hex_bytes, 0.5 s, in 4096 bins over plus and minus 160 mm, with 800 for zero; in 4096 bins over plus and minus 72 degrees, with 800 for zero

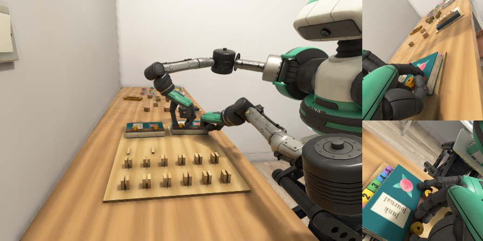R 11 276 785, 0 100 -1, 100 0 7, 25, tips 15 27 124, 23 66 125, 6 67 125, -10 40 66, -21 39 60. L 118 313 758, -20 93 30, 53 36 -77, 0, tips 33 -78 95, 29 -110 121, 5 -40 64, -10 -37 58, -22 -38 54. Base. Camera 330, 1 32 95, 100 -3 0

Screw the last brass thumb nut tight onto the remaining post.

802804803800800800D8A8028498038007CF8008017C7801800800800800800800800800800800800800FFF800800800800800800800800800800800800800800800800800800
